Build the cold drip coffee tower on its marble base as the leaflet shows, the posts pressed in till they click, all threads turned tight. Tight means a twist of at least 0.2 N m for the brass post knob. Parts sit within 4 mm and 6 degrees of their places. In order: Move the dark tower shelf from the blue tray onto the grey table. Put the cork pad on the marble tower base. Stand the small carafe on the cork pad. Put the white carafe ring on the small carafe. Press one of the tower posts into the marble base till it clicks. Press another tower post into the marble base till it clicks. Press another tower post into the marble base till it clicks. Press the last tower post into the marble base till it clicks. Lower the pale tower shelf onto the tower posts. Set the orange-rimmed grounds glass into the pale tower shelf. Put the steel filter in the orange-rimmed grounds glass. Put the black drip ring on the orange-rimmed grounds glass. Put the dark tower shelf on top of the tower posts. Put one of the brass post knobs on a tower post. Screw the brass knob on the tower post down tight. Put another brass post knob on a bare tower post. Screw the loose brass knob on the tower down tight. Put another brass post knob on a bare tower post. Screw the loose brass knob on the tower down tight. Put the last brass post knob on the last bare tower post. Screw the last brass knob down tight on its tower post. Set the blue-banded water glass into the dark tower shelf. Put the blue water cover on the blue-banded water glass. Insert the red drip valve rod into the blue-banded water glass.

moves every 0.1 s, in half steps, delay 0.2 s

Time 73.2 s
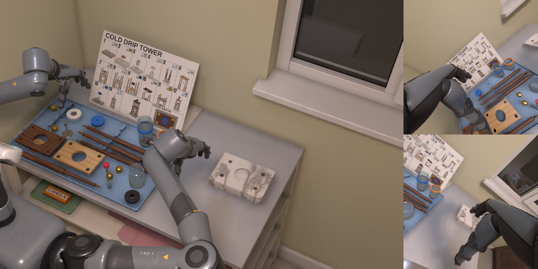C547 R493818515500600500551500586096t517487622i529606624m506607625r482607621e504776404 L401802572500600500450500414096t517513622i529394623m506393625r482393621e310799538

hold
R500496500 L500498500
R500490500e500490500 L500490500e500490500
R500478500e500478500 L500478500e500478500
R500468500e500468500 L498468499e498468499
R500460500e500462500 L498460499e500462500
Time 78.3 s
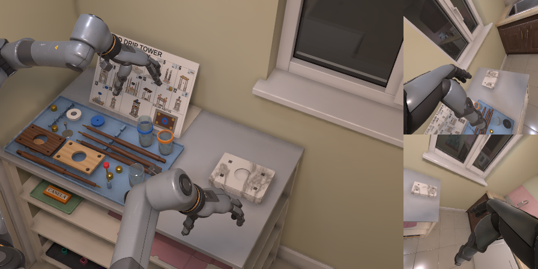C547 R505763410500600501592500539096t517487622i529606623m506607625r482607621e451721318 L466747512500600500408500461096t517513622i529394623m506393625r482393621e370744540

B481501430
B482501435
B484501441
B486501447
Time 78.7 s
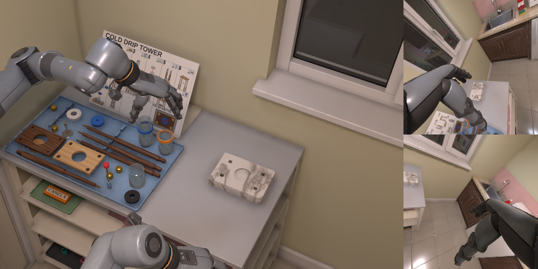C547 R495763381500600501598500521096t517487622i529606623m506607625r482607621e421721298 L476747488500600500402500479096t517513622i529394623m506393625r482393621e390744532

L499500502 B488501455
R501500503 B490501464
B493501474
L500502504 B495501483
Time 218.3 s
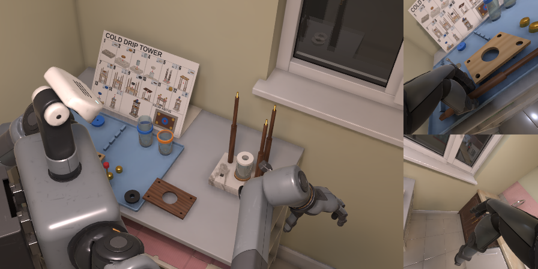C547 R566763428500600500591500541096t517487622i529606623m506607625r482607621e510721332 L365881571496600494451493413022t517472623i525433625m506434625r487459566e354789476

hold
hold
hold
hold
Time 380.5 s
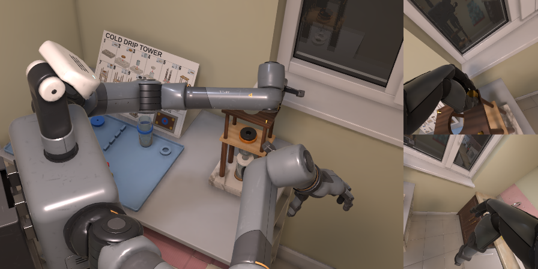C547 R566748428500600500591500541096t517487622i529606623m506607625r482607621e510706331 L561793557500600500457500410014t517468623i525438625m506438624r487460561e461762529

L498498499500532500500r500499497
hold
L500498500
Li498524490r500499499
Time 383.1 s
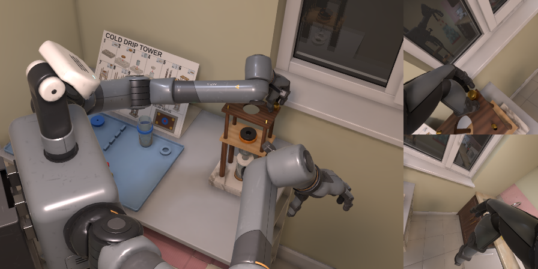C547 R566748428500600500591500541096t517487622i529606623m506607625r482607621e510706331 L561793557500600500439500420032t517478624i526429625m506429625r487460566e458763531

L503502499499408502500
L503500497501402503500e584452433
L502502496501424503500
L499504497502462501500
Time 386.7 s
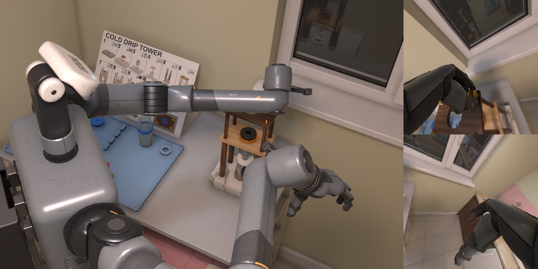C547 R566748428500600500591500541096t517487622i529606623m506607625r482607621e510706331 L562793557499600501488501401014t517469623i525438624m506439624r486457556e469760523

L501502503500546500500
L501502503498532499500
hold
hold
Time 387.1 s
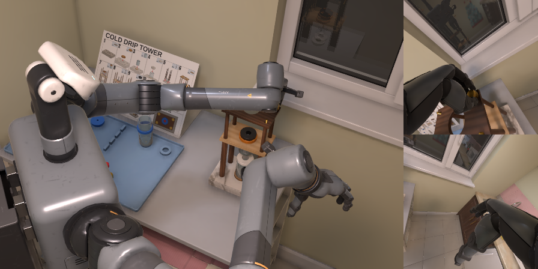C547 R566748428500600501591500541096t517487622i529606623m506607625r482607621e510706331 L561793557500600501462501408014t517469623i525438624m506439624r486457556e463762528

L502502501500512500500
L502502501500526500500
L501502503498532499500e476498522
L501502503498536499500
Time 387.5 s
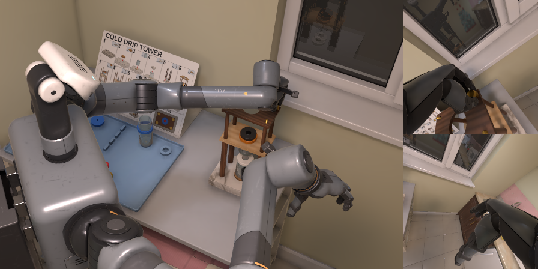C547 R566748428500600501591500541096t517487622i529606623m506607625r482607621e510706331 L561793557500600501455501411014t517469623i525438624m506439624r486457556e460763529

L502500501500538500500
L502500501500538500500t502463482
L502500501500538500500
L502500501500536500500
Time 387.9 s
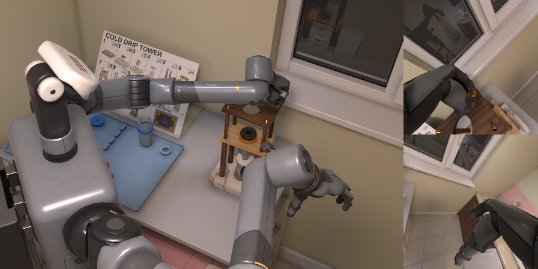C547 R566748428500600500591500541096t517487622i529606623m506607625r482607621e510706331 L561793557500600501433501426014t519469623i525438624m506440624r486457556e455763534

L502500501498524499500
hold
Lt500464483m500517491
hold
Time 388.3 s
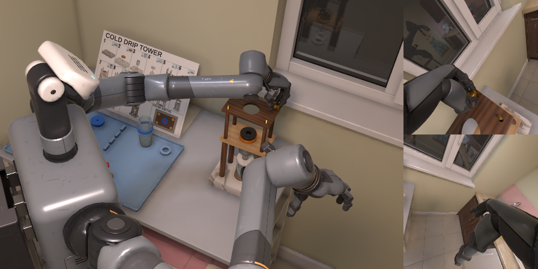C547 R566748428500600500591500541096t517487622i529606623m506607625r482607621e510706331 L561793557500600501419501441014t519469623i525438624m506440624r486457556e453762535

Lt499472488i499515494m500513493
Lt499490497i500505498m500505498
Lt500501500i500499500m500499500
Lt500501500i500499500
Lt500501500i500498500m500498500
Lt500501500i500498500m500498500
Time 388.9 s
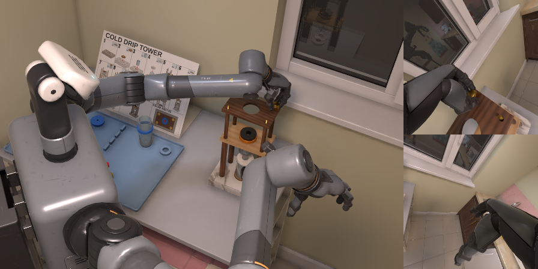C547 R566748428500600500591500541096t517487622i529606623m506607625r482607621e510706331 L561793557500600501419500441017t520471623i525436624m506439625r486457556e453762536

Lt499504500i501495500m500493500r500501502
Lt498505500m500492500r500501505
Lm500494500r500502506
Lt497504500m500498500r500502506
Lr500501505
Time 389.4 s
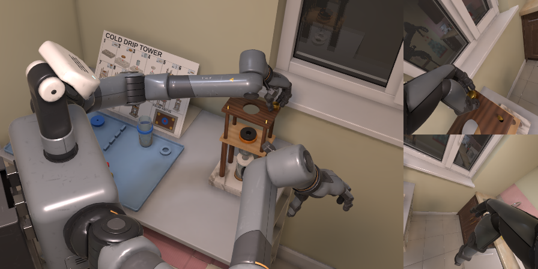C547 R566748428500600500591500541096t517487622i529606623m506607625r482607621e510706331 L562793557500600501419500441029t518476623i526431624m506430625r487459561e453762536

L500494500r500500504
L497486501
L491472501t500499500
L480462501500502500500t501498500
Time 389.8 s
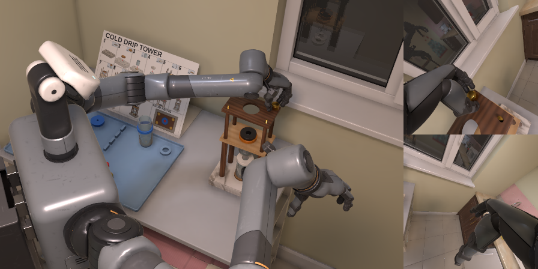C547 R566748428500600500591500541096t517487622i529606623m506607625r482607621e510706331 L562793557500600501419500441031t516478623i526431624m506430625r487460566e453762536

L463454500500506500500
L444450501500510500500
L423452503499512502500t500499500
L409456502499514502500
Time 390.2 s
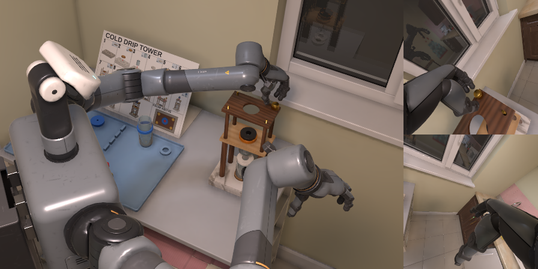C547 R566748428500600500591500541096t517487622i529606623m506607625r482607621e510706331 L556784557500600501417501444030t517477623i526431624m506430625r487460566e447761540

L404462502499514502500e414494532
L404470502499514502500
L409490502499516502500
L411514500499516502500
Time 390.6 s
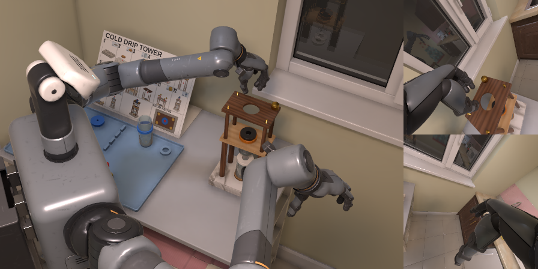C547 R566748428500600500591500541096t517487622i529606623m506607625r482607621e510706331 L534774557500600501411501454029t517476623i526431624m506430625r487460566e429761546

L418540501499514502500
L422560501499514502500
L424570501499516502500
L424574501499516502500
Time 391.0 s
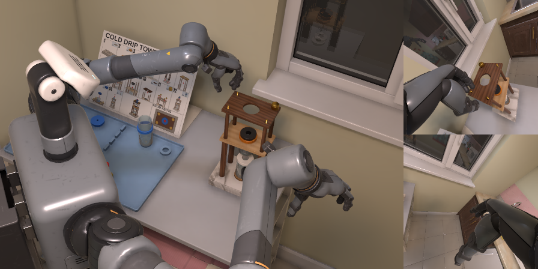C547 R566748428500600500591500541096t517487622i529606623m506607625r482607621e510706331 L518780557500600501407500463029t517476623i526431624m506430625r487460566e408764546

L424576501500514500500
L425576499500514500500
L425576499499514502500
L426576500499514502500
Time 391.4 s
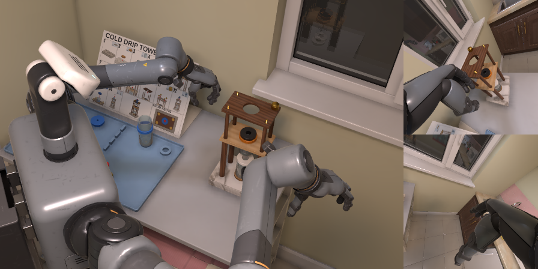C547 R566748428500600500591500541096t517487622i529606623m506607625r482607621e510706331 L499798557500600501403500475029t517476623i526431624m506430625r487460566e388767539

L426576502499516502500
L426576502500516500500
L425574499500514500500
L425576499499514502500
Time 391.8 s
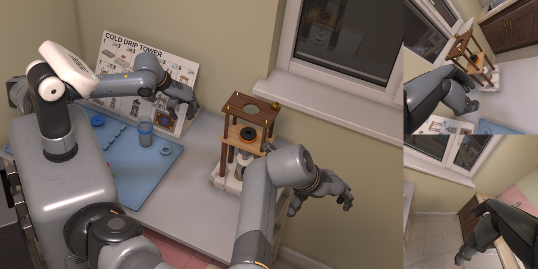C547 R566748428500600500591500541096t517487622i529606623m506607625r482607621e510706331 L483815557500600501401500487029t517476623i526431624m506430625r487460566e373766530

L425576499499514502500
L426574500500514500500
L426574500500516500500
L426576500500516500500
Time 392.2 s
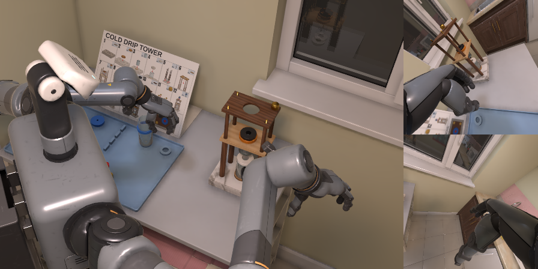C547 R566748428500600500591500541096t517487622i529606623m506607625r482607621e510706331 L466831557500600501400500498029t517476623i526431624m506430625r487460566e363763523

L426576500499514502500
L427576498499514502500
L426576500500516500500
L426574500500516500500
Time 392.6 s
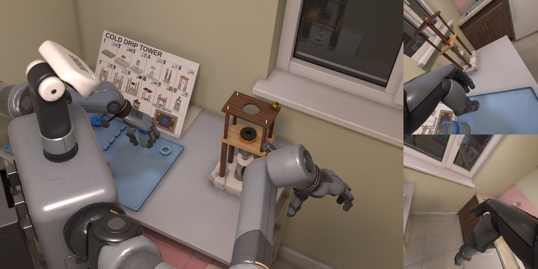C547 R566748428500600500591500541096t517487622i529606623m506607625r482607621e510706331 L450848557499600501400499509029t517476623i526431624m506430625r487460566e359760520

L427574498500516500500
L427574498500514500500
L437564500500512500500
L446554500500512500500
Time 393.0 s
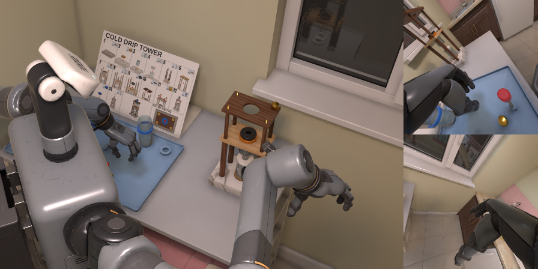C547 R566748428500600500591500541096t517487622i529606623m506607625r482607621e510706331 L435863557500600501402499519029t517476623i526431624m506430625r487460566e359764516

L463538500500510500500
L478524500
L491510501
hold
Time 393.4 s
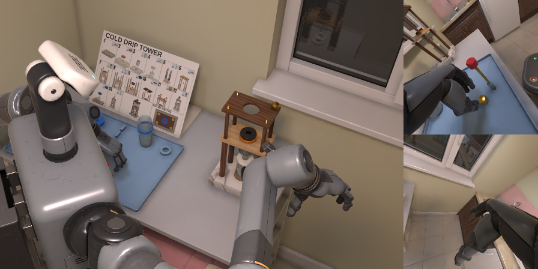C547 R566748428500600500591500541096t517487622i529606623m506607625r482607621e510706331 L425874557500600501404500527029t517476623i526431624m506430625r487460566e360768514

hold
hold
L499512497t500499500i500501500m500501500
L499524493499502502500t500496500m500502500
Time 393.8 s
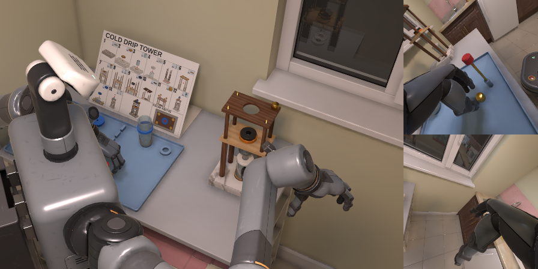C547 R566748428500600500591500541096t517487622i529606623m506607625r482607621e510706331 L424874557500600501404499527029t517476623i526431624m506430625r487460566e360768514

L499530493t500499500m500501500
L500532494t500496499i500502499m500503499
L500526496t500501500i500500501m500499500
L500516500i500499500m500499500
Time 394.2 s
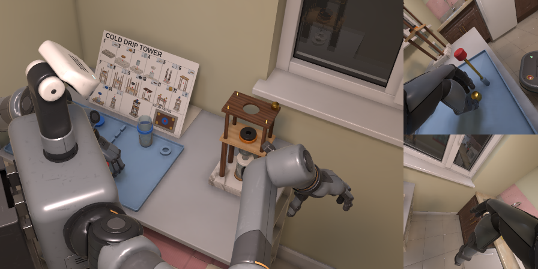C547 R566748428500600500591500541096t517487622i529606623m506607625r482607621e510706331 L424880556499600500404499527025t517474623i525432624m506432625r487460566e363772514

hold
hold
hold
Lt500498500i500502500m500503500
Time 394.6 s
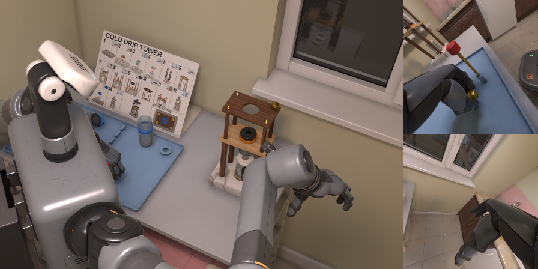C547 R566748428500600500591500541096t517487622i529606623m506607625r482607621e510706331 L424882556499600500404499527026t517474623i526431624m506431624r487460566e364773514

Lt500496500i500504500m500505500
hold
Lt500496500i500504500m500505500
Lt500501500i500499500m500505500
Lm500505500
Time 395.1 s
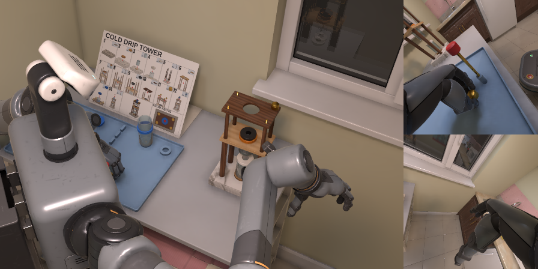C547 R566748428500600500591500541096t517487622i529606623m506607625r482607621e510706331 L424882556499600500404499527019t517471623i525434625m506437625r487460566e364773514

Lt500498500i500501500m500501500
Lt501492499i500504500m500501499r500500499
Lt501491498i500504499r500500497
L501496498t500494499
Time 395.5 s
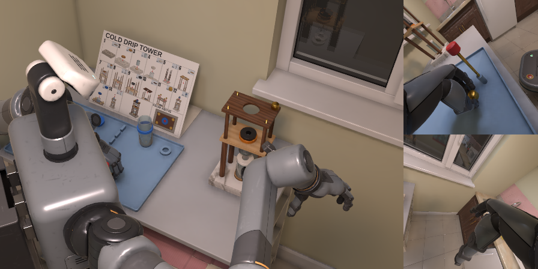C547 R566748428500600500591500541096t517487622i529606623m506607625r482607621e510706331 L424882556499600500404499527018t517472624i525435625m506438625r487460566e364773514

L503490499t500494499i500504499m500503499r500500497
L511476500499498502500t500493498i500505499m500505498r500500497
L522460498497498503500t501492498
L538442496496498505500r500500497
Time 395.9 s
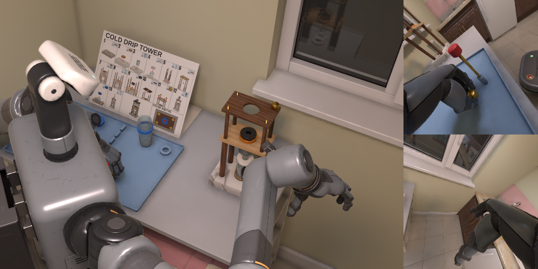C547 R566748428500600500591500541096t517487622i529606623m506607625r482607621e510706331 L425880556498600500404498527017t516470624i525435625m506438625r487459562e363772514

L550430494495496507500t501491498i500506499r500500497
L559422494493496508500t501490497m500505498
L566418492490496509500t501488497i499507498m500506498r500499498
L566418492490496509500r500499498
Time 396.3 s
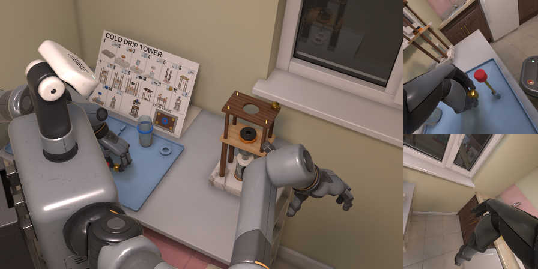C547 R566748428500600500591500541096t517487622i529606623m506607625r482607621e510706331 L437863554493600495403494524016t516470623i525435625m506438624r487459559e361764519

L568418493492494510500
L568418493493494508500t502489497r500499499
L568418493493494508500
L568422491496492509500
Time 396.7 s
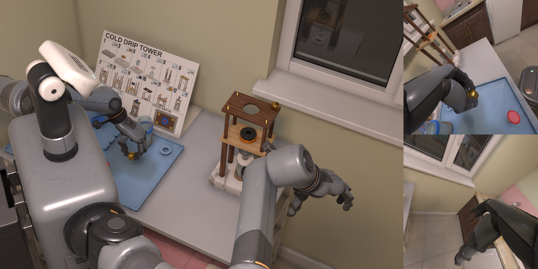C547 R566748428500600500591500541096t517487622i529606623m506607625r482607621e510706331 L450847553487599489403490521016t516470623i525436624m506439625r487458557e364758527

L573422491499488508500
L573424491500486506500
L575424490501486507500
L575424490504486506500
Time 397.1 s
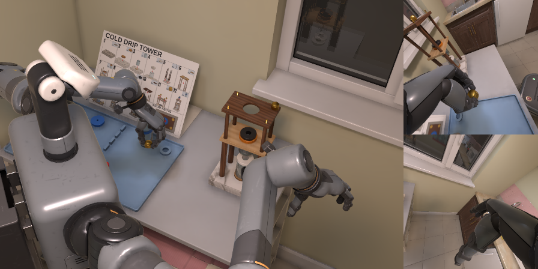C547 R566748428500600500591500541096t517487622i529606623m506607625r482607621e510706331 L466830551482597486402484513016t517470623i525436625m506439624r487458557e370755534

L575426490504484506500
L575426490502484505500
L575424490503482503500
L575424490506480502500
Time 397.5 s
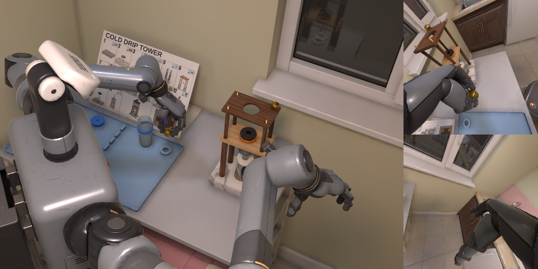C547 R566748428500600500591500541096t517487622i529606623m506607625r482607621e510706331 L482813548479597486402479502016t517470623i525436625m506439624r487458557e381753542

L574426489506480500500
L574426489507478499500
L574424489508476497500
L574426489506476496500
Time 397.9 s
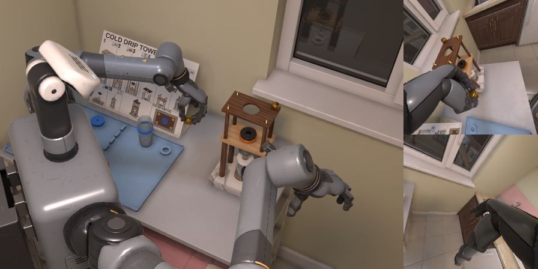C547 R566748428500600500591500541096t517487622i529606623m506607625r482607621e510706331 L499797546480597488404478485016t517470623i525436625m506439624r487458557e395752548

L574428489506474496500
L578440489508474497500
L581456488509474495500
L585478487510472491500
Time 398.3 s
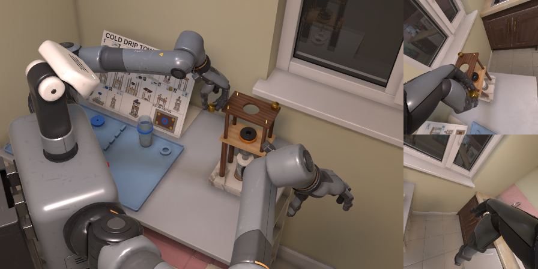C547 R566748428500600500591500541096t517487622i529606623m506607625r482607621e510706331 L518781544485598490409482463016t517470623i525436625m506439624r487458557e413751551

L588500486510472491500
L592520486511472489500
L592532486511470489500
L583534486509472489500
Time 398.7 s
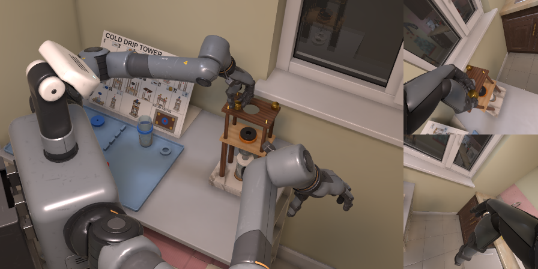C547 R566748428500600500591500541096t517487622i529606623m506607625r482607621e510706331 L535781542492600494417490445016t517470623i525436625m506439624r487458557e433755548

L570530488508478490500
L549522492507486492500
L528514494505490493500
L512508498
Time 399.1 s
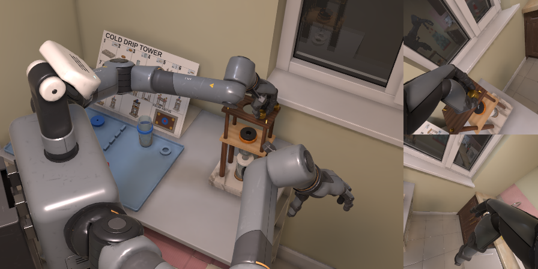C547 R566748428500600500591500541096t517487622i529606623m506607625r482607621e510706331 L551787540498600500427499432016t517470623i525436625m506439624r487458557e447758542

hold
hold
hold
L502506505
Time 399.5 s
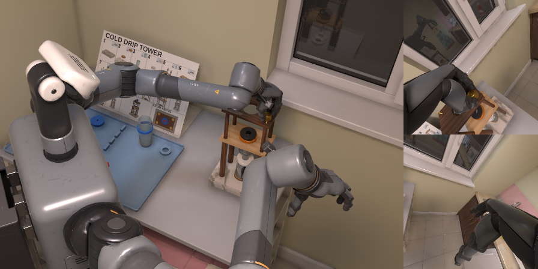C547 R566748428500600500591500541096t517487622i529606623m506607625r482607621e510706331 L553788540500600501429500430016t517470623i525436624m506439624r487458557e448759541

L504512510497500501500
hold
hold
hold
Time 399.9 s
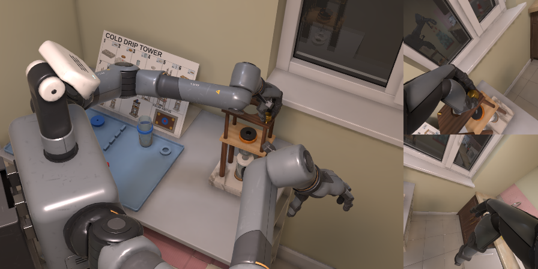C547 R566748428500600500591500541096t517487622i529606623m506607625r482607621e510706331 L553790541500600499429499430016t517470623i525436624m506439624r487458557e448759540

hold
hold
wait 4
L500500500
L500502500
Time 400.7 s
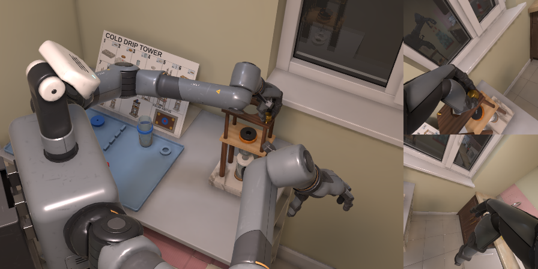C547 R566748428500600500591500541096t517487622i529606623m506607625r482607621e510706331 L553790541500600499429499430016t517470623i525436624m506439624r487458557e448759540

L500506500
L500510500
L500512500
L498512499
L498510499
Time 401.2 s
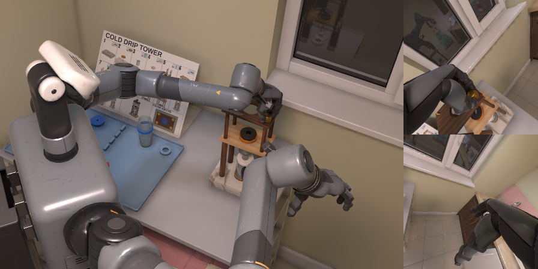C547 R566748428500600500591500541096t517487622i529606623m506607625r482607621e510706331 L554791541500600499429499430016t517470623i525436624m506439624r487458557e448760540

hold
hold
L500500500
hold
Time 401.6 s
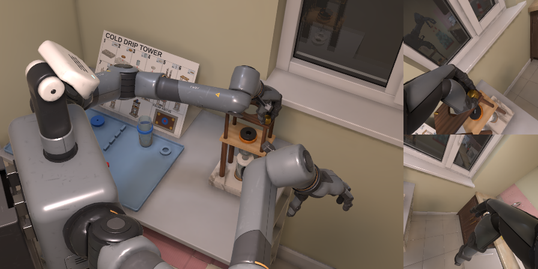C547 R566748428500600500591500541096t517487622i529606623m506607625r482607621e510706331 L553792541500600500429499430016t517470623i525436624m506439624r487458557e447760540

hold
L500500500
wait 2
L500500500502506501500
L501498498502520501500
L501498498502544501500
L499500497500574500500
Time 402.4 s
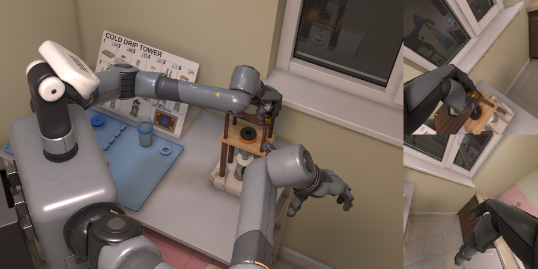C547 R566748428500600500591500541096t517487622i529606623m506607625r482607621e510706331 L553792541499600501421500438016t517470623i525436624m506439624r487458557e447760541

L498500499497594501500
L498500499497600501500
L498500499500598500500
L498500499500600500500
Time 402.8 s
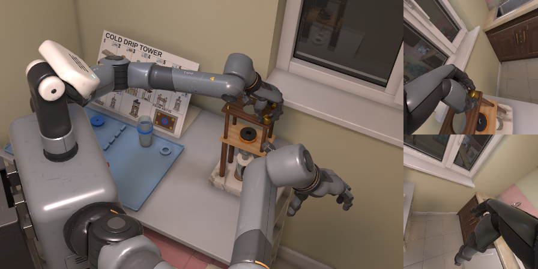C547 R566748428500600500591500541096t517487622i529606623m506607625r482607621e510706331 L553792541499600501400499493016t517470623i525435624m506439624r487458557e441755545

L500500500497600501500
L500500500497600501500
L500500500499600502500
L501500498500600500500
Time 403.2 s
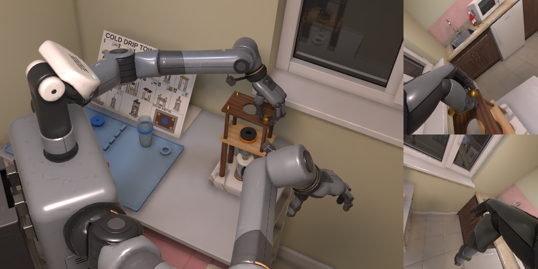C547 R566748428500600500591500541096t517487622i529606623m506607625r482607621e510706331 L554792541499600501422499563016t517470623i525436624m506439624r487458557e450750543

L501500498500592500500
L499498497500558500500
Lt500488497m500503499
L498498499502504501500
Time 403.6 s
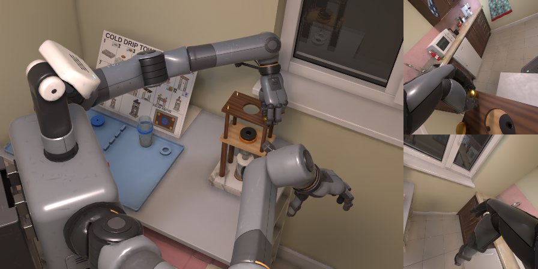C547 R566748428500600500591500541096t517487622i529606623m506607625r482607621e510706331 L554792541500600500473500596016t517471623i525436624m506440624r487458557e471740531

hold
hold
L500500500502492501500t501491498i500504499
L497498501503482499500t501497500i500501500m500501500
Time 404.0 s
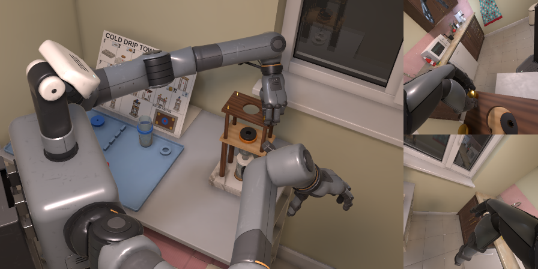C547 R566748429500600500591500541096t517487622i529606623m506607625r482607621e510706331 L554792541500600500475500597016t516470623i525436624m506439625r487458557e472740530

L497498501503458499500t500501500i500499500m500499500
L497500503503432499500t501501500i500498500
L495500502500416500500t501501500i500498500m500498500
L496500500499408497500t501502500i500497500m500498500
